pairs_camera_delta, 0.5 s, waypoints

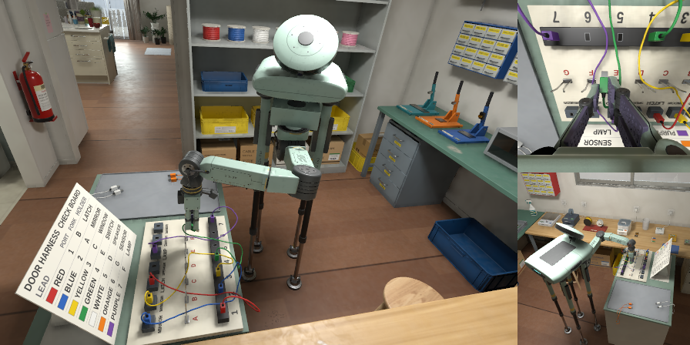R -239 181 1058, -12 84 53, 21 54 -82, 13. Base. Camera 861, 7 -84 -54

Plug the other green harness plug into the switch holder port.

position x=-60 y=+13 z=-15 rotation rx=-0.1 ry=-0.1 rz=+0.1 grip=-13 | base forward=+0 left=+0 turn_left=+0.0
